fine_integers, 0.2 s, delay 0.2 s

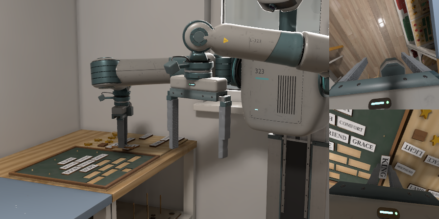R 152 -676 52, -1 0 -100, -91 -42 1, 29. L 709 92 272, 0 0 -100, 0 -100 0, 128. Camera 1659 752 572, -77 -61 -18, -62 78 0
15163,-67571,5229,26466,-16839,-92,2929,70915,9173,27214,-31402,-9,31,12800

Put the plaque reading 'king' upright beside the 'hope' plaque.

25402,-65461,4837,31323,-2623,-19,2240,70921,9185,27206,-31423,-27,32,12800
